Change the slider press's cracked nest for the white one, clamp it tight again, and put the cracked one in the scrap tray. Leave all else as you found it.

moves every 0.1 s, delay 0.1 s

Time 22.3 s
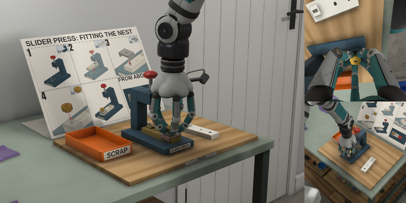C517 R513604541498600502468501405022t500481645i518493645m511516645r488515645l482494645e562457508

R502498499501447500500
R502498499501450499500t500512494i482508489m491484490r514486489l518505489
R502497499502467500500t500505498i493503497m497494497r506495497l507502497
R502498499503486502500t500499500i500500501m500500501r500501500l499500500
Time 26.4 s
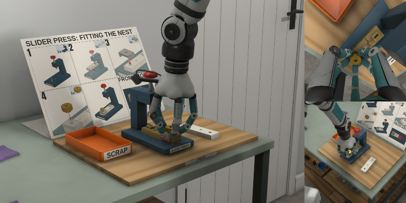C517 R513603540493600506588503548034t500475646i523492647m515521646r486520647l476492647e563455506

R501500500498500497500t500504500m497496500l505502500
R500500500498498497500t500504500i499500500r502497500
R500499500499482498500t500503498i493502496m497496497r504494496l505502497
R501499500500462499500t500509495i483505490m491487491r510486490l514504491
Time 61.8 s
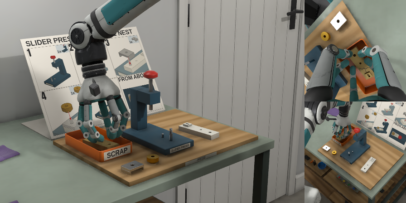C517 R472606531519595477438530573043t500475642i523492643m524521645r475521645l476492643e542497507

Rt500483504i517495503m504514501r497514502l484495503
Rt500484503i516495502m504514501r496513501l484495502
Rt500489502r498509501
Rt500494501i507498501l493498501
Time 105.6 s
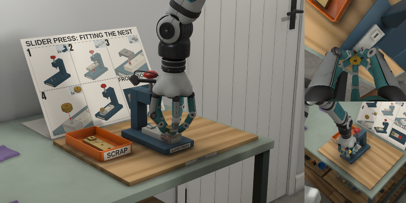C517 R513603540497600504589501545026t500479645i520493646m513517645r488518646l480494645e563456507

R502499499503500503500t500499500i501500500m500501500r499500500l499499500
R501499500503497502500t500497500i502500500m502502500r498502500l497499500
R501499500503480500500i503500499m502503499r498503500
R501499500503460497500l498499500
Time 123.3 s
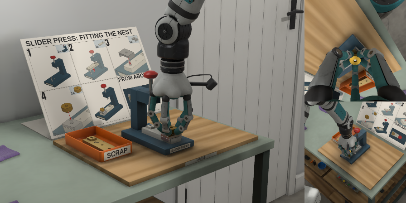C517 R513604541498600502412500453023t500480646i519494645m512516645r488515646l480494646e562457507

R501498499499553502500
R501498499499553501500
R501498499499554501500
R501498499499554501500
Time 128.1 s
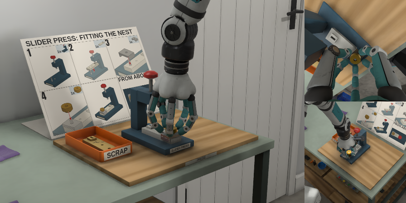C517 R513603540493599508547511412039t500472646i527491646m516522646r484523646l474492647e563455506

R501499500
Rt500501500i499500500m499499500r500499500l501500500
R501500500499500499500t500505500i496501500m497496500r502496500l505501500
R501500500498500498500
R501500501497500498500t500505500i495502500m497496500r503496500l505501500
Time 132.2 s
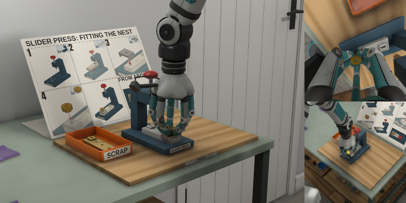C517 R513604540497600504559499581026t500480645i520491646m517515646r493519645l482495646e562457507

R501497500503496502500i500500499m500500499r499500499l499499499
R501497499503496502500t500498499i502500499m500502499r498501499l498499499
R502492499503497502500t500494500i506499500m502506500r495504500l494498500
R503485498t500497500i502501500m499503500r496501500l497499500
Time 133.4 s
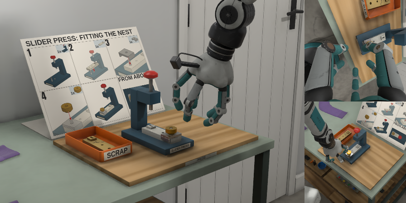C517 R528587522468593518553501585069t500456646i540487647m525534646r476535646l460487646e581436492

R507495492i504499500r497503500
R503498497
hold
hold
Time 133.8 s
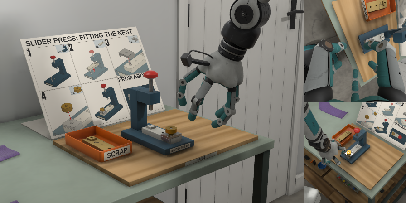C517 R530586519464591520552501585079t500452647i545485647m528538646r472539646l455485646e585433489

hold
hold
hold
hold
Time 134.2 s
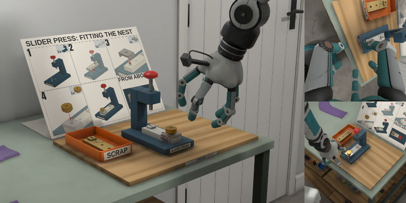C517 R530586519465591520552502585080t500452647i545485647m528539646r472539646l454485646e585433489

hold
hold
hold
hold
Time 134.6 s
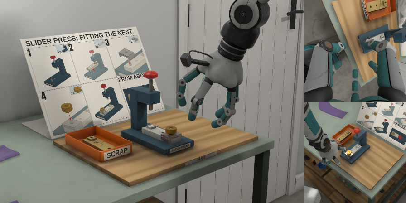C517 R530586519465591520552502585080t500452647i545485647m528539646r472539646l454485646e585433489

done
